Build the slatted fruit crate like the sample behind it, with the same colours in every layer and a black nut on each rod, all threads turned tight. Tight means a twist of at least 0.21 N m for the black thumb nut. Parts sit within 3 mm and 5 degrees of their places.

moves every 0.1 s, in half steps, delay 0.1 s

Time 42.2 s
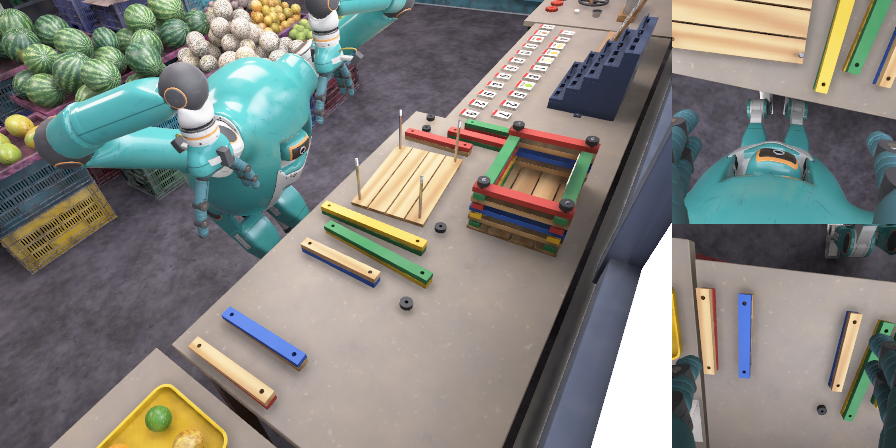C544 R436624400501600500545500589126t500425646i512574647m488574647e367592412 L485623487500600500455500411126t500575645i512426647m488426647e530585543

hold
B501502500
B502508500
B505515500
B507522500
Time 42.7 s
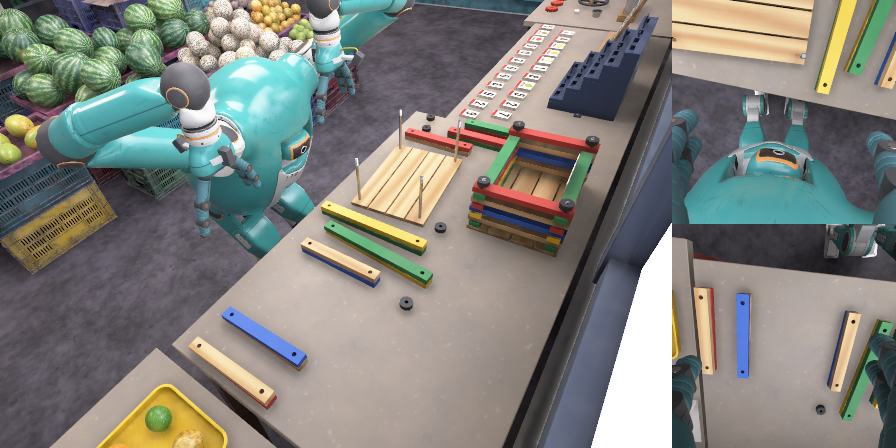C544 R437624401501600500545499589126t500425646i512574647m488574647e368592413 L487623488500600500455500411126t500575645i512426647m488426647e531585544

B508528501
B509531501
B510532500
B510531500
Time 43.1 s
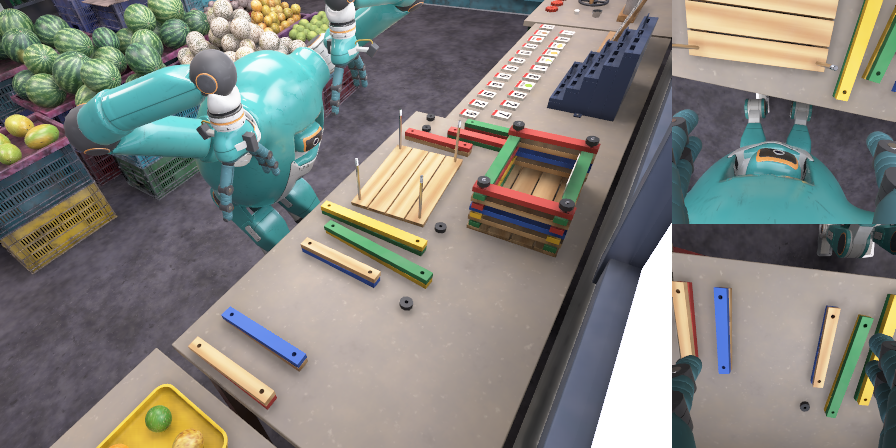C544 R448624412501600500545500589126t500425646i512574647m488574647e379592424 L497623499500600500455500411126t500575645i512426647m488426647e542585556

B509528500
B507522501
B505515500
B502508500
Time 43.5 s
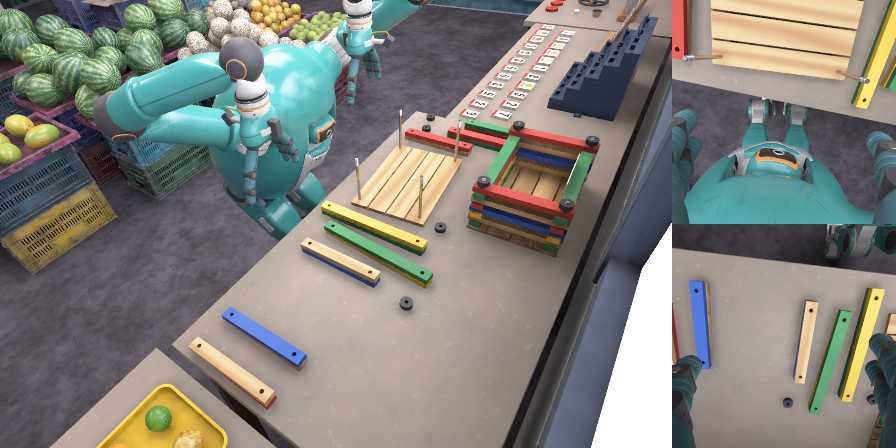C544 R456624420500600500545500589126t500425646i512574647m488574647e386592431 L505623507500600500455500411126t500575645i512426647m488426647e548585562

hold
hold
hold
hold
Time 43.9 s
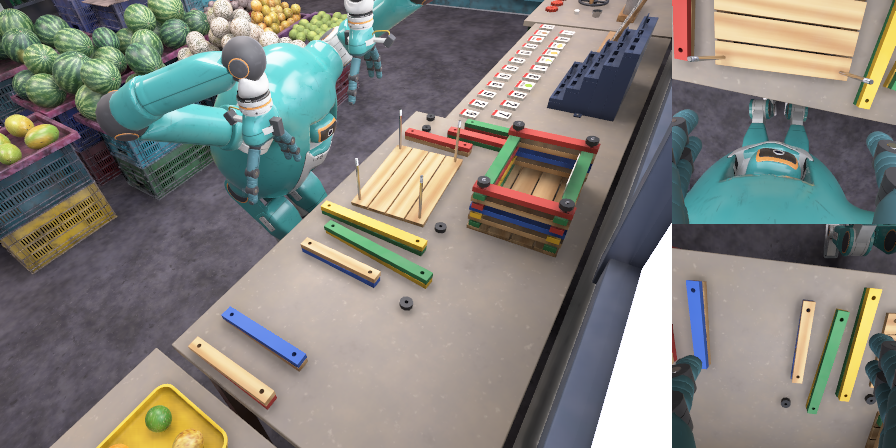C544 R456624420501600500545500589126t500425646i512574647m488574647e387592432 L505623507500600500455500411126t500575645i512426647m488426647e550585564

hold
hold
hold
R506502501500490500500t500504500i500496500m500496500 L522500506t500496500i500504500m500504500
R514504502500476500500t500512500i500488500m500488500 L548504513500502500500t500488500i500512500m500512500
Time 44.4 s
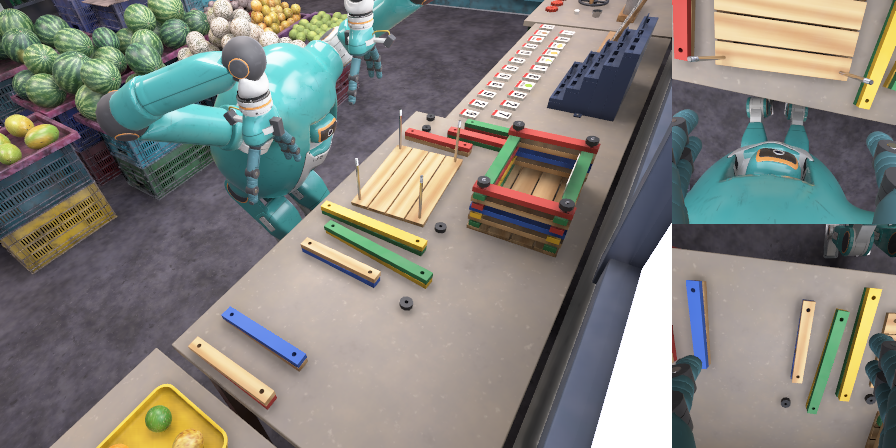C544 R456624420501600500545500589126t500425646i512574647m488574647e387592432 L505623507500600500455500411126t500575645i512426647m488426647e549585564

R522514503500464500500 L576516520t500488500i500512500m500512500
R527524502500456500500t500510499i500490499m500490499 L591526523500504500500t500490500i500511500m500511500e531526560
R528530501500452500500t500507499i500490499m500490499 L595532525500504500500t500493500i500511500m500511500e525520569
R527532502500450500500t500506500i500489500m500489500 L595532525500504500500t500494500i500511500m500511500e523526560
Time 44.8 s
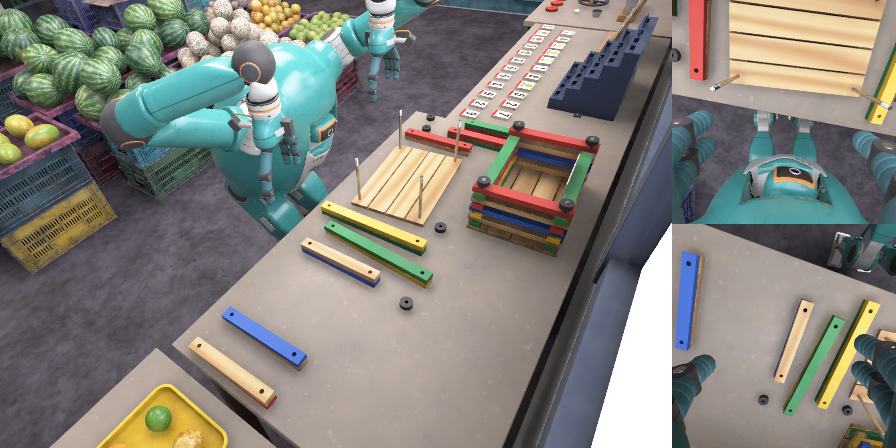C544 R460627421501600500521500598107t500437646i512561647m488561647e390595427 L520626511500600500454500411106t500563646i512439647m488439647e555590573

R528534504500450500500t500506500i500488500m500488500 L598534526502504499500t500495500i500511500m500511500e523534553
R530534502500452500500t500506500i500487500m500487500 L598534526t500494500i500511500m500511500
R527532502500452500500t500507500i500488500m500488500 L597534524500504497500t500493500i500511500m500511500
R527532502500452500500t500508500i500495500m500495500 L597532524499504498500t500492500i500504500m500504500
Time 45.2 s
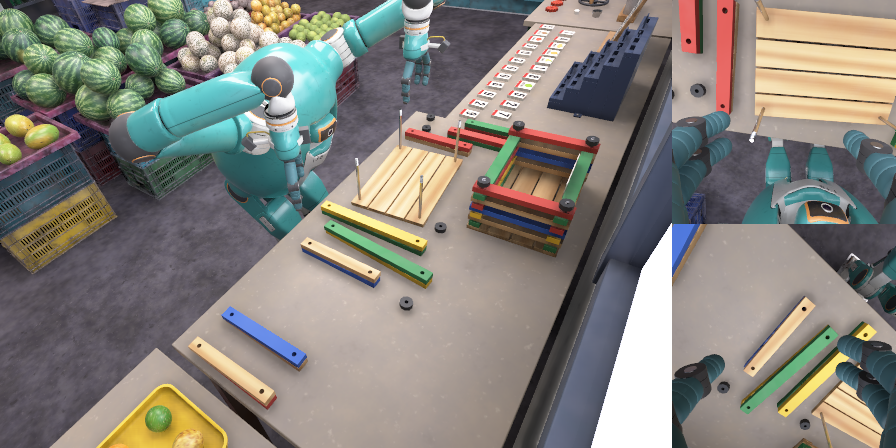C544 R466634421501600500484500599085t500445645i512547647m488547647e395599421 L541633517500600500451500413086t500556646i512452647m488452647e560597586

R527532502500452500500t500509500i500496500m500496500 L596532527500504500500t500491500i500505500m500505500
R527534502500452500500t500509500 L596532527t500491500i500504500m500504500
R527534502500452500500t500499500 L597534524502502499500t500500499i500501500m500501500
R528532504500452500500t500509500i500489499m500489499 L597534524500504497500t500495499i500507499m500507499
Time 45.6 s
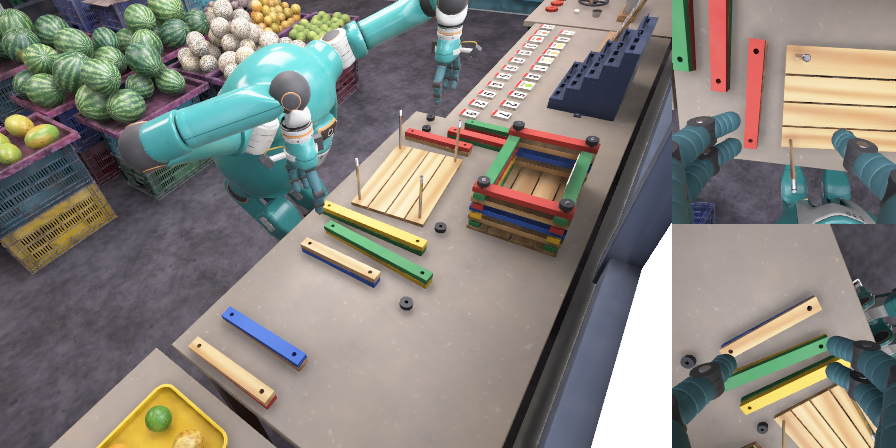C544 R472642421500600500449500586069t500455645i512541646m488541646e400602417 L562641522499600500449500414069t500545646i512459647m488459647e563605594

R528532501500452500500t500501500i500499500m500499500 L595534525t500498500i500501500m500501500
R527534502500450500500t500512499i500493500m500493500 L594536527500504500500t500495500
R528534504500450500500t500501500i500504501m500504501 L589546525500504500500e505520506
R528532504500452500500 L584556521500504497500i500499500m500499500
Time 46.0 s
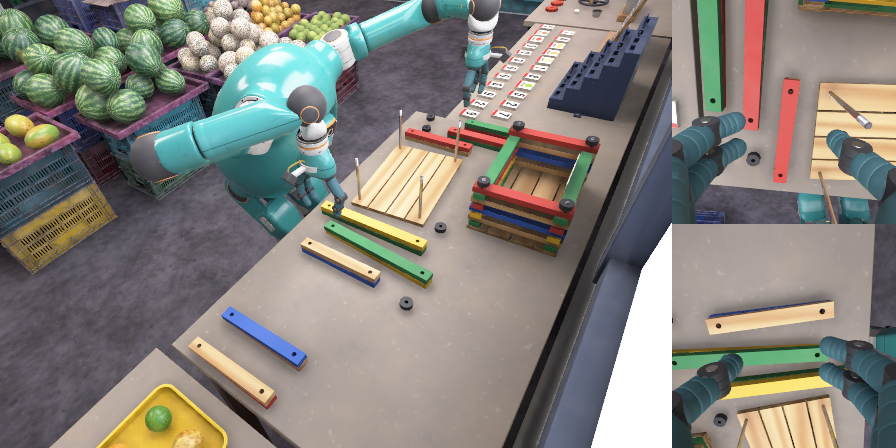C544 R478649422500600500421500561059t500460646i512536646m488536646e406605413 L584648528499600500447500415063t500542646i512462647m488462647e565611597

R527532502500452500500 L579564520
R527532502500452500500i500502500m500502500 L576568520499502498500
R527532502500452500500 L576568520500504500500
R528532501500452500500 L574568521
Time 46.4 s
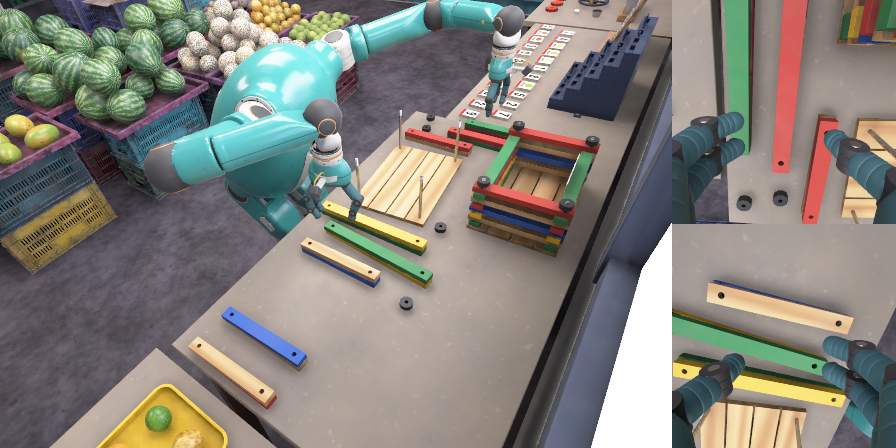C544 R485656423500600500404500528061t500460646i512538647m488538647e412609409 L602662532500600500445500416062t500540645i512461647m488461647e566617597

R528534501502452499500 L567562519500502497500
R528534504502452499500 L558554516500502497500
R527532502500452500500 L543538510
R527532502500450500500e528516491 L528524506
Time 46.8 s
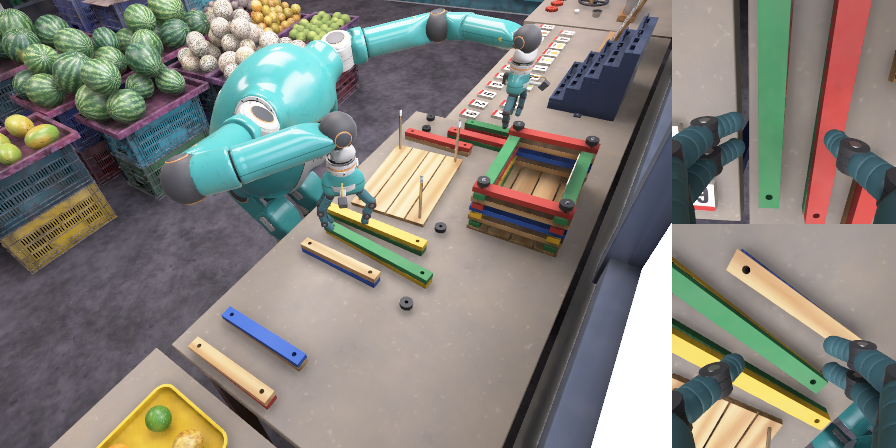C544 R491663423500600500400500492061t500460646i512539647m488539647e419614406 L617675536500600500443500418062t500540645i512461647m488461647e568624592

R527532502500450500500 L512510503
R528532504499452498500
R527534502499452498500
R527532502500452500500 L500500500
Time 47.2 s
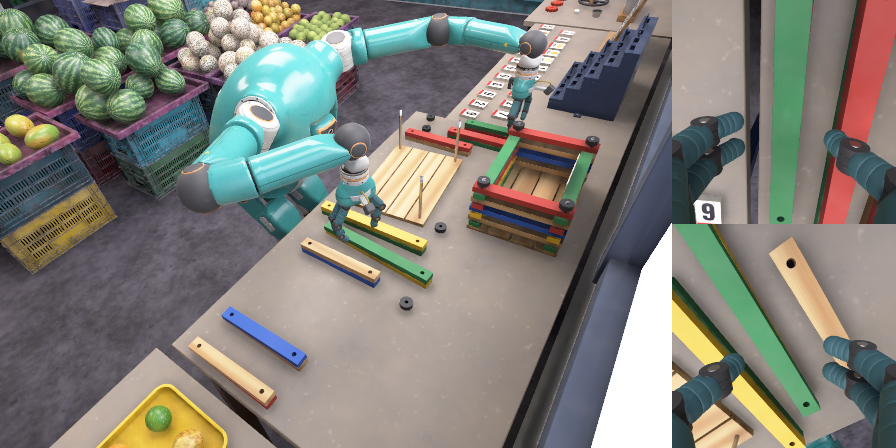C544 R498672424500600500412500452061t500460646i512539647m488539647e427620403 L620679537500600500443500418062t500540645i512461647m488461647e568625590

R524530502500456500500
R521526501500462500500
R516518501500472500500
R510512500500482500500
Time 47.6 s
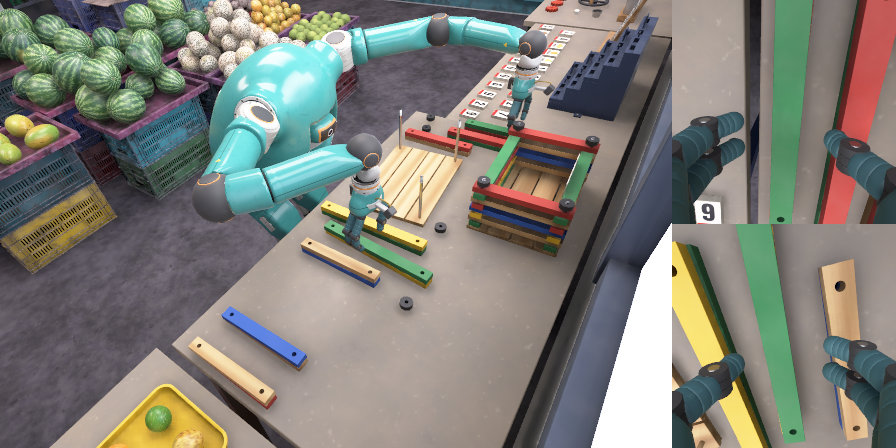C544 R502677424500600500430500429061t500460646i512539647m488539647e431624402 L620679537500600500443500418062t500540645i512461647m488461647e568625590

hold
hold
hold
R504526502t500508500i500492500m500492500
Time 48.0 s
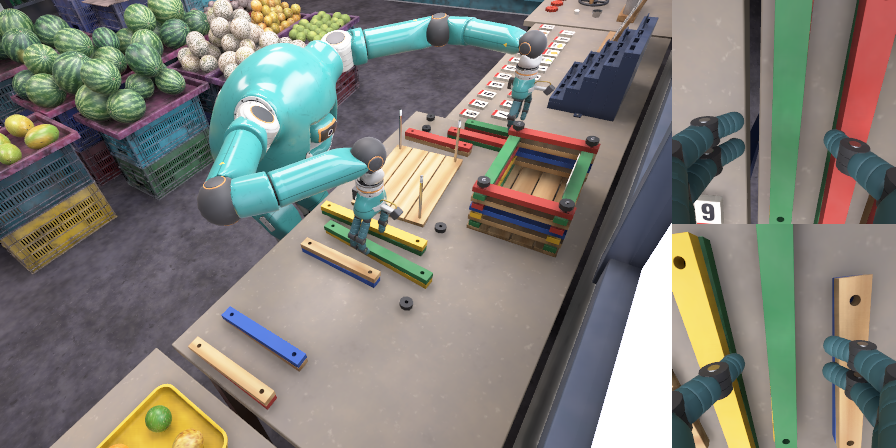C544 R504679424500600500436500423061t500460646i512539647m488539647e433625402 L620679537500600500443500418062t500540645i512461647m488461647e568625590

R507550502t500512500i500488500m500488500
R506546501t500512500i500488500m500488500
R500530500t500512500i500487500m500487500
R500514500t500509500
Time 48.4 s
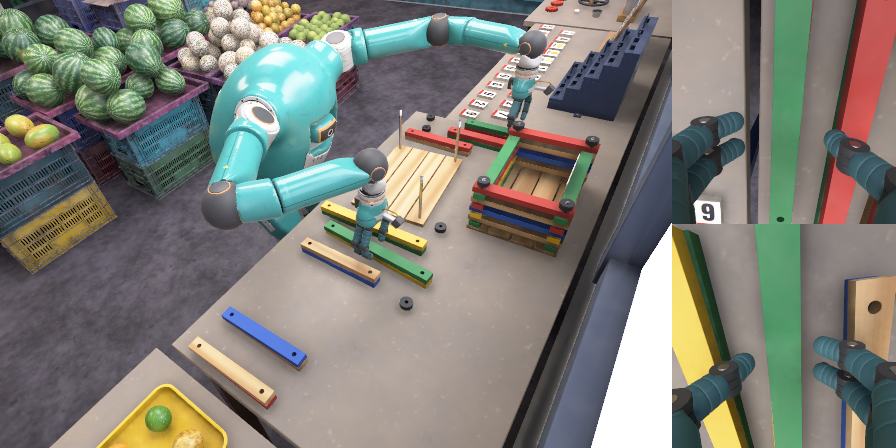C544 R505686424500600500436500423042t500470646i512529647m488529647e434628402 L620679537500600500443500418062t500540645i512461647m488461647e568625590

R500504500t500508498i500493498m500493498
Rt500503500i500496500m500496500
Rt500506498i500495498m500495498
Rt500514495i500489497m500489497
Rt500523490i500482493m500482493
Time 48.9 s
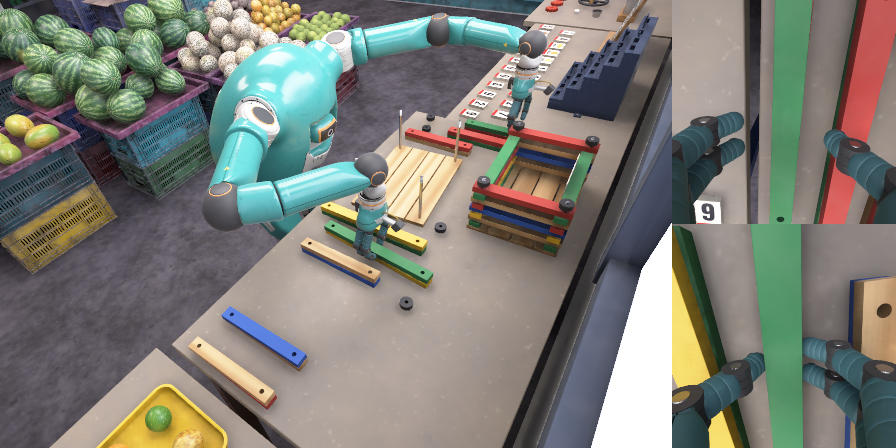C544 R505688424500600500436500423025t500478646i512521647m488520647e434629402 L620679537500600500443500418062t500540645i512461647m488461647e568625590

R500500500t500523490
Rt500522491
Rt500520491
R500496500t500520492i500483494
R500478500i500484494m500484494
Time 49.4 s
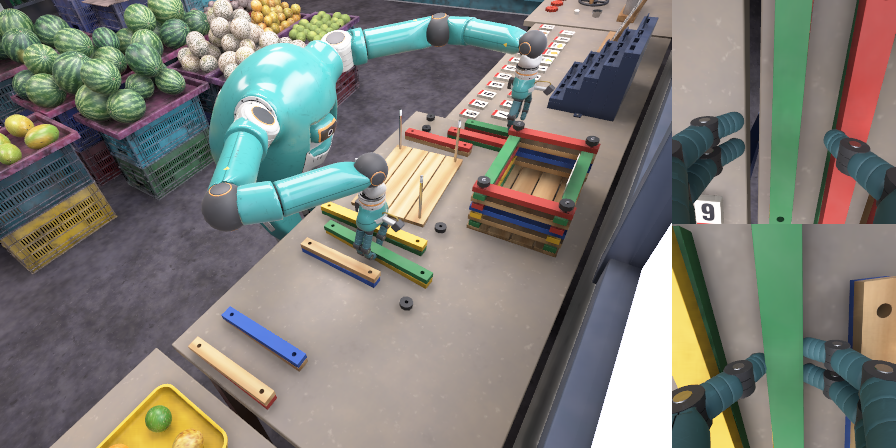C544 R505688424500600500436500423022t500480645i512520646m488519646e434629402 L620679537500600500443500418062t500540645i512461647m488461647e568625590

R501454502t500519492
R503428510500506500500
R507406522500512500500
R508398534500518500500
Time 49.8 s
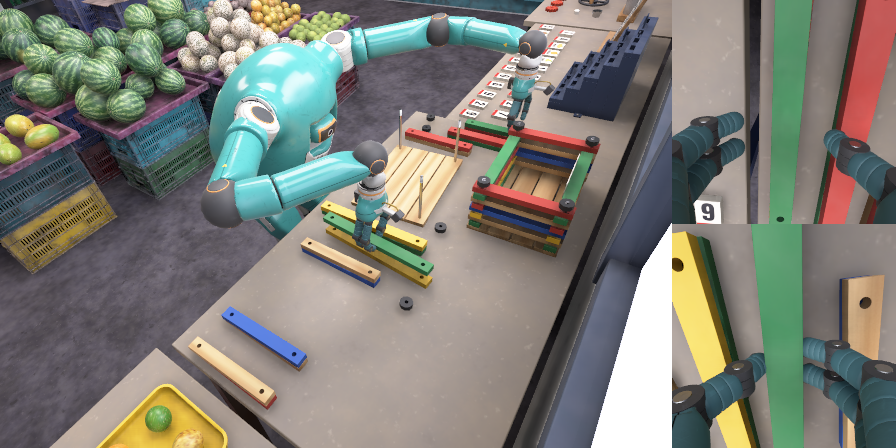C544 R505679425500600500434500425022t500480645i512520646m488519646e434626402 L620679537500600500443500418062t500540645i512461647m488461647e568625590

R509400541500522500500e539476505
R511404547500526500500e549472508
R511412554500530500500e550460512
R516442571500536500500e549454515
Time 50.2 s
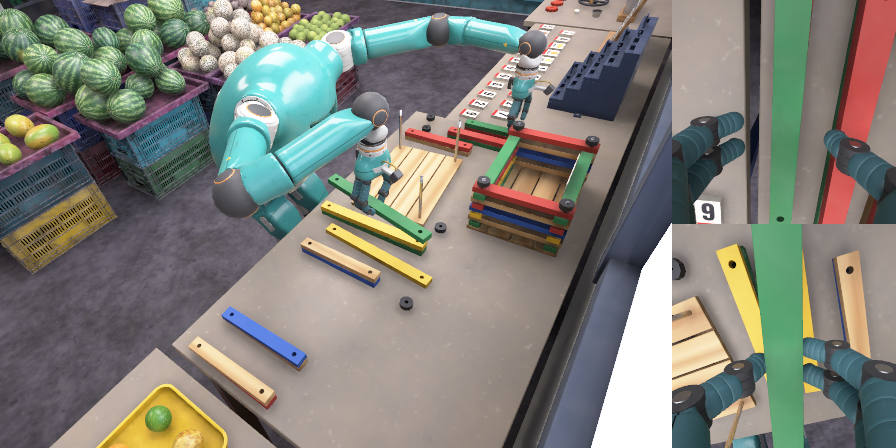C544 R507657434500600500423500436022t500480645i512520646m488519646e442621403 L620679537500600500443500418062t500540645i512461647m488461647e568625590

R519472584500544500500e559466518
R519490591500550500500e567482519
R519500594503552500500e574490524
R521500593502550499500e572486528
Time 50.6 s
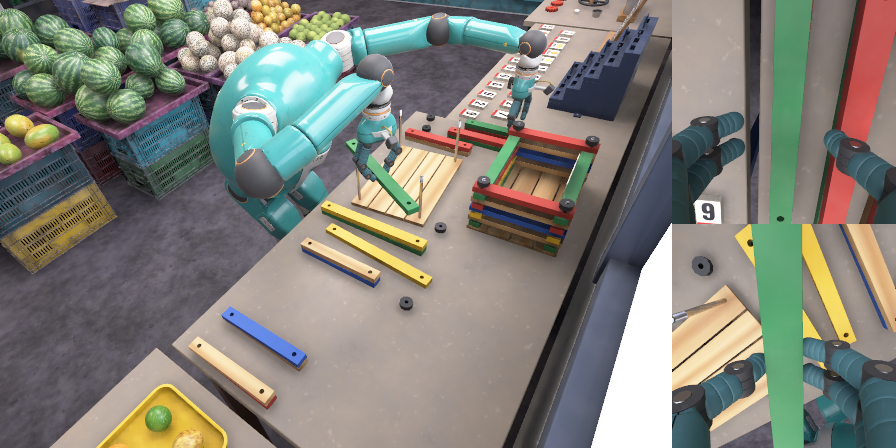C544 R510648451500600499407500463022t500480645i512520646m488519646e455614407 L620679537500600500443500418062t500540645i512461647m488461647e568625590

R519500591500550500500
R518500592500550500500
R519500591502550499500
R521498593502552499500
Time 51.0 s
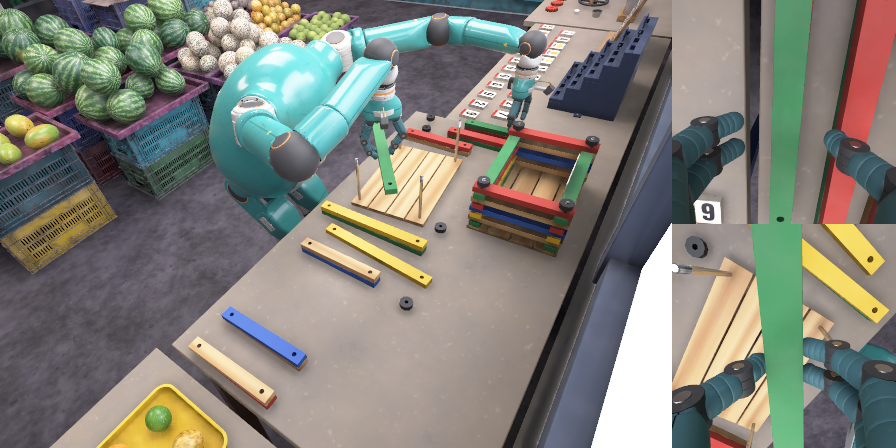C544 R515649474500600499400500505022t500480645i512520646m488519646e476609417 L620679537500600500443500418062t500540645i512461647m488461647e568625590

R519500591500550500500
R517500585500546500500
R516500573502540499500e543476550
R512500551502530499500
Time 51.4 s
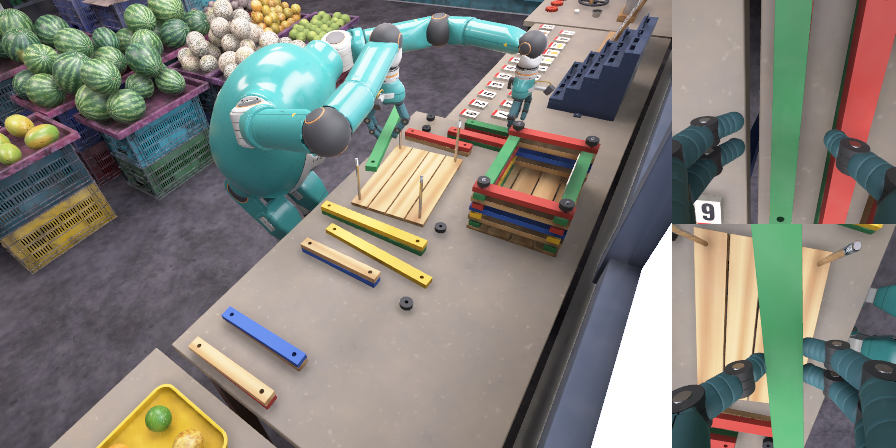C544 R519649491500600499407500536022t500480645i512520646m488519646e487606426 L620679537500600500443500418062t500540645i512461647m488461647e568625590

R506498531502520499500
R502498516
R501500504
hold
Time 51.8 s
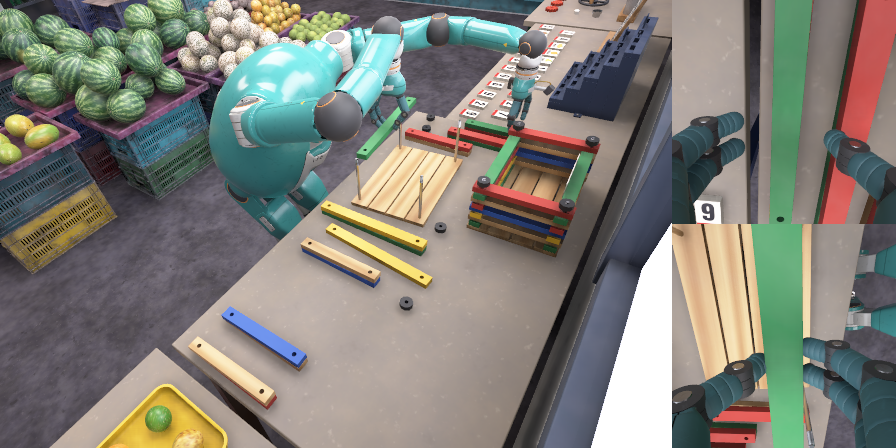C544 R520648500500600500414500551022t500480645i512520646m488519646e491603432 L620679537500600500443500418062t500540645i512461647m488461647e568625590

hold
hold
R490500507
R479502516
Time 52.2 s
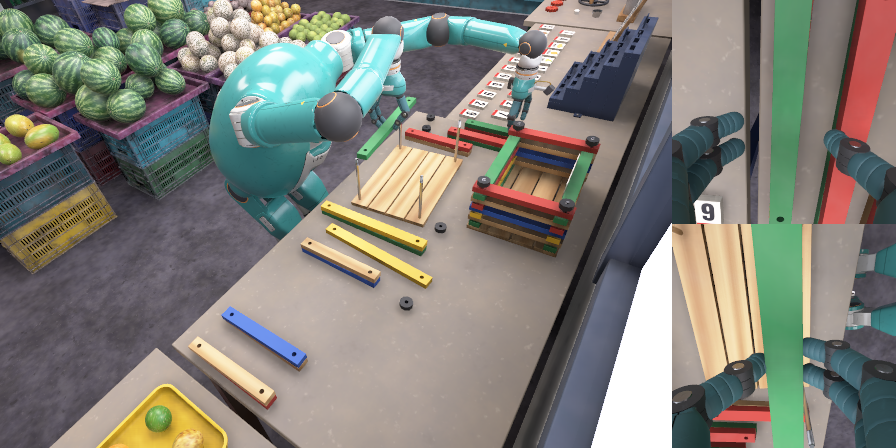C544 R520649499500600500414500551022t500480645i512520646m488519646e491603432 L620679537500600500443500418062t500540645i512461647m488461647e568625590

R475506519500500497500
R477508515
R483510511
R490512507
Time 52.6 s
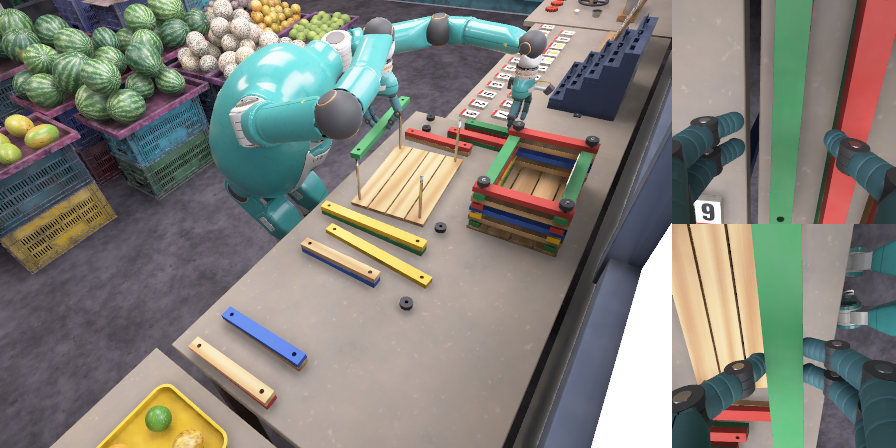C544 R516650503502600500414501551022t500480645i512520646m488519646e491602433 L620679537500600500443500418062t500540645i512461647m488461647e568625590

R497514502
R500516500
R500516500
R500518500
